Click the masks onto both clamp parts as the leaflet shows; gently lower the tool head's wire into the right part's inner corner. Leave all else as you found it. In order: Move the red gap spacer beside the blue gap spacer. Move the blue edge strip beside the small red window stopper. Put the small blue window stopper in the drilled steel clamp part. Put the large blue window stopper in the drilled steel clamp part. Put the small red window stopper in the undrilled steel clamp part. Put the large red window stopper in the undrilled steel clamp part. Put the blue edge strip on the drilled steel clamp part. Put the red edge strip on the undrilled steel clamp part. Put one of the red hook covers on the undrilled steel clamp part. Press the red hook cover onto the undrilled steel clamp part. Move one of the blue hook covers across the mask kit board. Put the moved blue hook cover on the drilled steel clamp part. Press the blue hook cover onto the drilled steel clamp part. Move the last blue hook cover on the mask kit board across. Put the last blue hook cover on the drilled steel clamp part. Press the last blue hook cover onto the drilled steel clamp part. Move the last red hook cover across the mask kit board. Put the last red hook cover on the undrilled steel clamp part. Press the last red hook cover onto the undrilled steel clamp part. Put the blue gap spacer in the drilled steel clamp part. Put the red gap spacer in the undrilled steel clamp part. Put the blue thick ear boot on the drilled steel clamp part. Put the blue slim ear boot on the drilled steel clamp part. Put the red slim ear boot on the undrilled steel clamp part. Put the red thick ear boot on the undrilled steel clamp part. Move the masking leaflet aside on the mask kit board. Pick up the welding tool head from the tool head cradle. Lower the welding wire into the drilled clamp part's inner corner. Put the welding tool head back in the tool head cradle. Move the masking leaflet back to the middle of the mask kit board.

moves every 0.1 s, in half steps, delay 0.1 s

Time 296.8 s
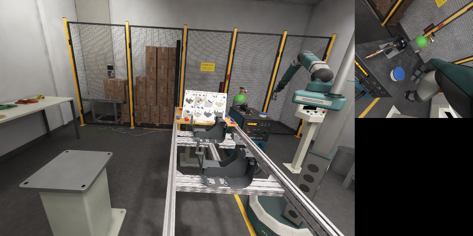C520 R778578696523597503487500599033t515523624i521571626m504571625e759464605

B550504584
B551504583
B551504582
B551504583
B550504581
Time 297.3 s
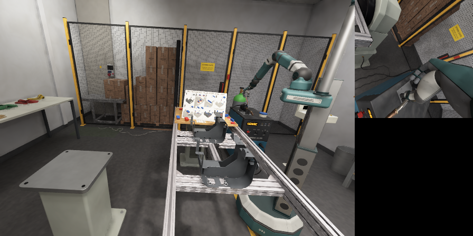C520 R709578710521597509460500591033t515523624i521571626m504571625e721464617

B548504578
B546504575
B543504570
B540503564
B538503559
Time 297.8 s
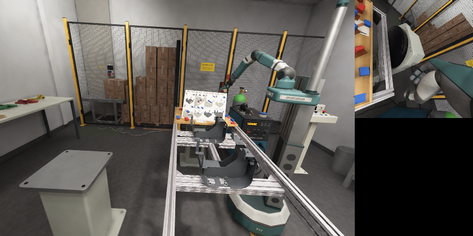C520 R630578702517597515433500574033t515523624i521571626m504571625e667464617

B534503554
B530502548
R503498499 B525502539
B521502533
B516501527
